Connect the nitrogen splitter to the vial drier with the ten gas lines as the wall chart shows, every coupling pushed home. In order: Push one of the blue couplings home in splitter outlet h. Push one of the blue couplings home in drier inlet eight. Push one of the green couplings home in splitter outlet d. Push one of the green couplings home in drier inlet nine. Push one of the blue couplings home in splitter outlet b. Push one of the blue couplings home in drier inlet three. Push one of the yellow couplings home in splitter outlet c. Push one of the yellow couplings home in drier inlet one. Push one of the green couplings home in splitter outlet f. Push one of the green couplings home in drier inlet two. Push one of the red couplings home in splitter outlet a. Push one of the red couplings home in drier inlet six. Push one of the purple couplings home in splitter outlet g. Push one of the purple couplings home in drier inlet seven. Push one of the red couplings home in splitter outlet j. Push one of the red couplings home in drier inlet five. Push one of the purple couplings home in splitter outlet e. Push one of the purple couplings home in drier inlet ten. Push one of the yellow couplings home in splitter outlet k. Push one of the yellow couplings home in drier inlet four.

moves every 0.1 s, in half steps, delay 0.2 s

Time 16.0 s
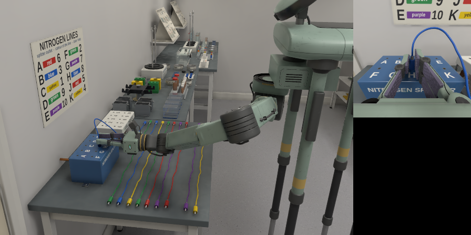C522 R431635526401503512512500599012e547587463

R500498500
hold
hold
R500498500500500500510
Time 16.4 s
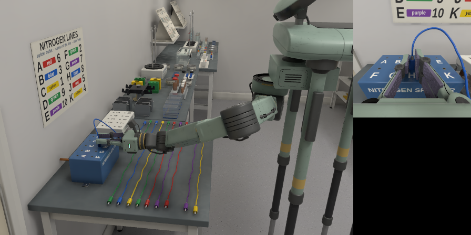C522 R431634526401505513513500599012e547586463

hold
hold
hold
hold
hold
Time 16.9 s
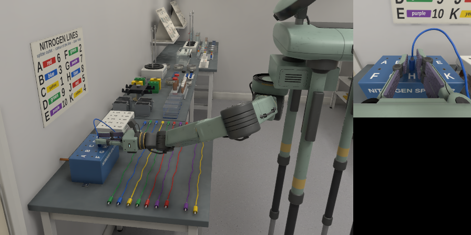C522 R431634526401505513513500599022e547586463

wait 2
R516498498
R534494498
R552484494
R562474495500498498500e545460491
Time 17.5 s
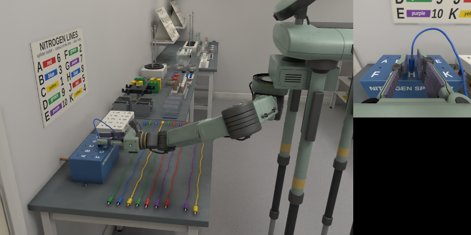C522 R434634526401505512513500599022e550585462

R563464503502494496500e542454495
R558458515503488494500e530468498
R544466533507478487500e497490504
R528476551510468481500e446496523
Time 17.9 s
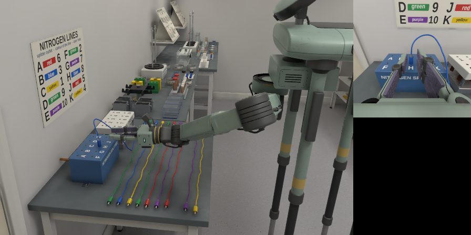C522 R447626527401508508508499600022e558577461

R514486565511462476500e402512542
R507494572511460475500e377518563
R505498576511456473500e363516585
R505496576511456473500e368506607
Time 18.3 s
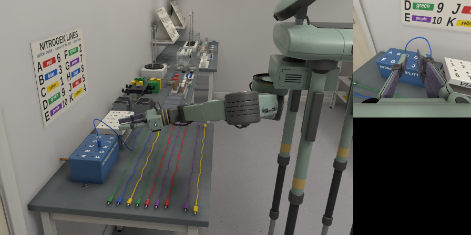C522 R452623539404524485482492598022e542578469

R508496580511456473500e381494619
R507496578511456473500e398492625
R510494579511454473500e417480627
R509496577513456472500e439468628
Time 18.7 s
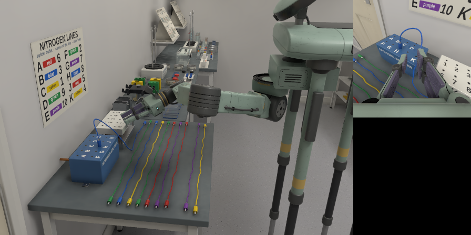C522 R453622555420544459451492587022e517578492

R508496584515458472500e457460626
R509500590519460474500e468468621
R510508600525466475500e475484610
R511516607532470478500e483490597
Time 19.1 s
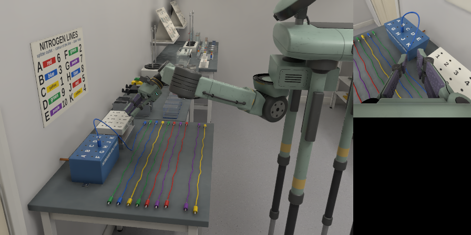C522 R455621572447563443425497566022e507571520

R510524614536472480500e484510587
R509526622540474481500e483528579
R509530624542476481500e485534574
R508528620540478483500e494522567
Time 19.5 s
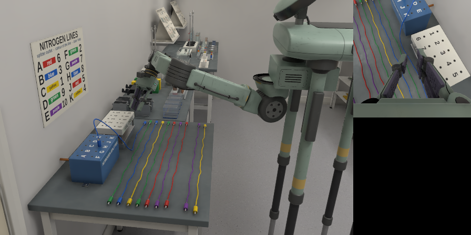C522 R458626597471583453412496547022e504573540

R511526622541478485500e497524563
R509528622542476485500e495536561
R507536608541478485500e493544545
R505546588539480485500e493544525
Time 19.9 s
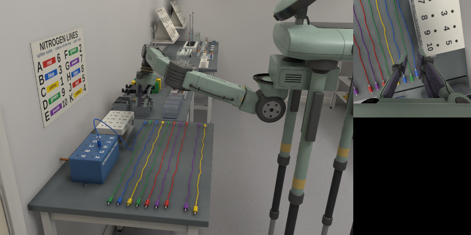C522 R461631623489596475405497530022e503579555

R503556560533482490500e490548499
R500564536528484495500e487552477
R498560514522488497500e488542465
R498552504518492498500
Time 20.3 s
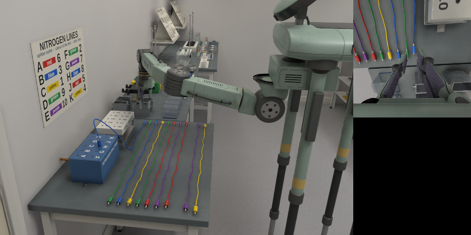C522 R462642637500600497401500516022e501589557

R500530498
hold
R500500500
hold
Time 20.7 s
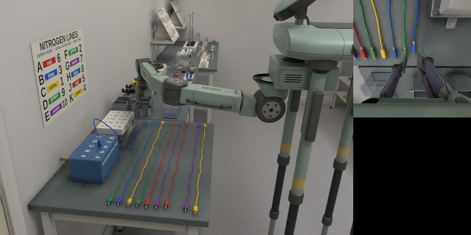C522 R462649637501600505401500512022e500594553

R498504496
R492528481
R484554466500502500500
R486560471
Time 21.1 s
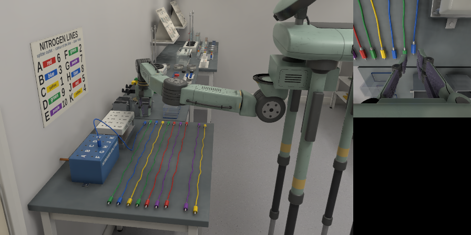C522 R461651636501600505401500513022e499595551

R497546488
R500526500e501508494
R500514500
hold
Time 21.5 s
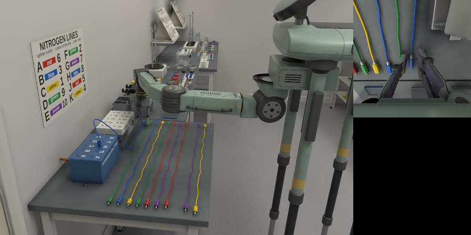C522 R460661632501600505401500513022e499600548

R500504500
R500504500500500500478
hold
hold
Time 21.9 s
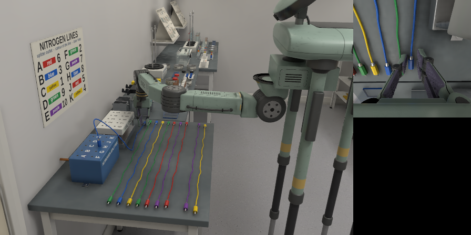C522 R459662632500600505401500513021e499600548

hold
hold
hold
hold
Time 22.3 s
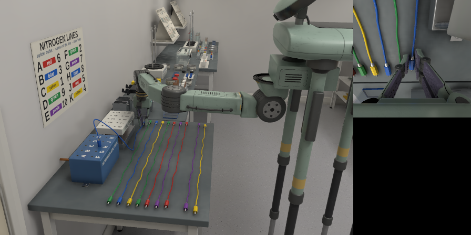C522 R459662632500600505401499513013e499600548

hold
hold
hold
R506482497498500498500
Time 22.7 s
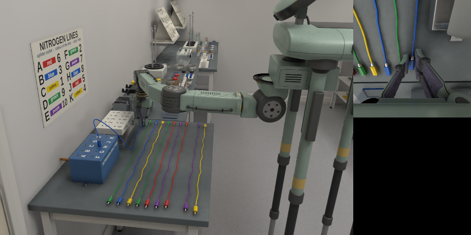C522 R459662632500600505401499513012e499600548

R509460493494500499500
R512432484486500504500
R515416474476502505500e508438515
R513410460471512508500e510428515
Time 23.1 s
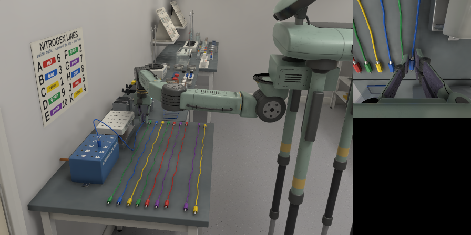C522 R461654631500600500401499513012e499596548

R508410447467520510500e513430505
R503422437467528514500e513438488
R498432432469536514500e513442474
R495438426469540514500e516444462
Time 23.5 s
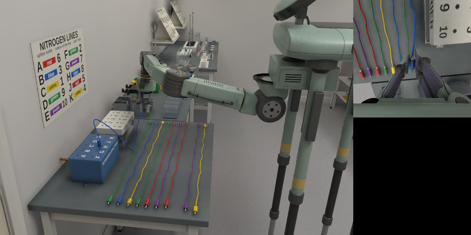C522 R463636620490597480404496527012e501581548

R495438426470542516500
R495438426470544516500
R495436428470544516500
R492442432470542518500e530444448
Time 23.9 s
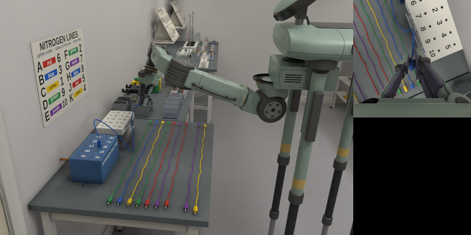C522 R462623605470589466418494557012e505570539

R489448441472540519500e530450450
R483462456475538523500e518480449
R475476473477536529500e507502457
R466490488482534534500e497522462
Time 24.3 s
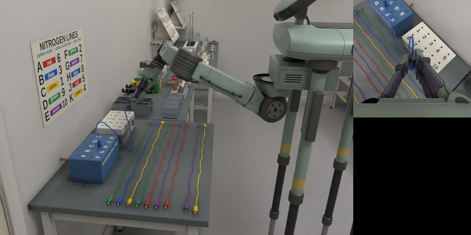C522 R459612592446575462439497580012e510561527

R462498501485534540500e496526464
R460502505487536540500e494534464
R463502507487536540500e497532462
R463502507489536540500e497538458
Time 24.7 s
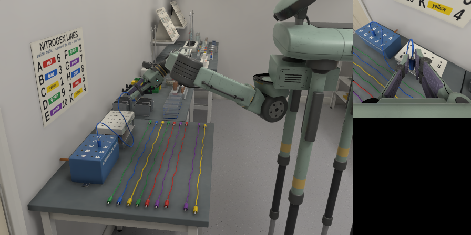C522 R451611591420553472463494593012e509566520

R463502507489536540500e499540460
R464504506488534538500e499550456
R468510506488532536500e503544457
R474524505492530531500
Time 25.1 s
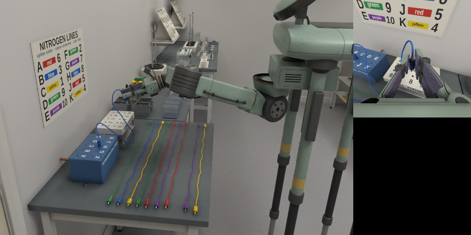C522 R444611593404526491489495599012e509575510

R482540504493526525500
R490558503496520517500
R496566500499514510500
R498560500500508504500
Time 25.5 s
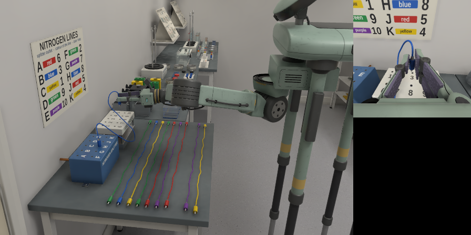C522 R440619594401507509509500600012e509582505

R500546500
R500524502
R500508500500500500500
hold
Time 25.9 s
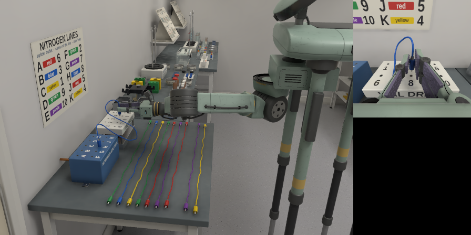C522 R439629594401505512512500599012e508589504

hold
R500510498
R500520496
R500524496
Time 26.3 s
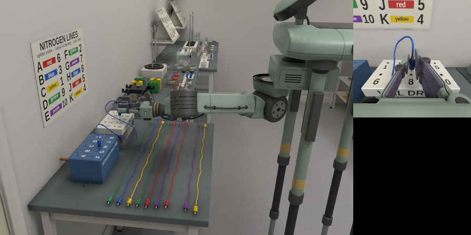C522 R439630594401505512512500599012e508589504

R500520500
R500524498
R500534498
R500546498
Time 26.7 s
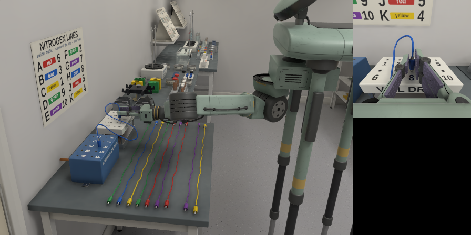C522 R440633593401503512512500599012e507592505

R498556498
R498556500e495514509
R498546500
R498526500
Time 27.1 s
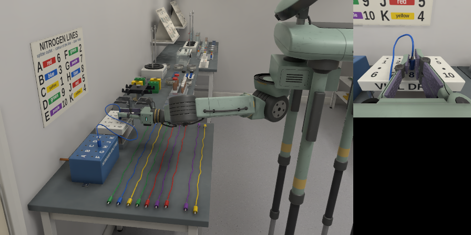C522 R440635593401499512512499599012e506595506

R498508500
R498500500
R500496500
hold
